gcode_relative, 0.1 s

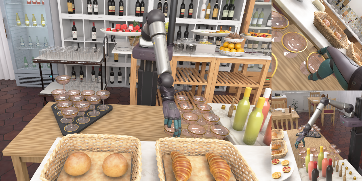R 692 208 98, 0 0 -100, 93 38 0, 80, tips 15 0 125, 24 100 126, 6 91 125, -10 40 61, -21 40 55. Base. Camera 1530 151 639, -91 -14 -39, -17 98 4

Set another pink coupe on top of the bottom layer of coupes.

G91 G1 X-5.0 Y-13.7 Z6.8 A0.0 B0.0 C-0.5 S65.7
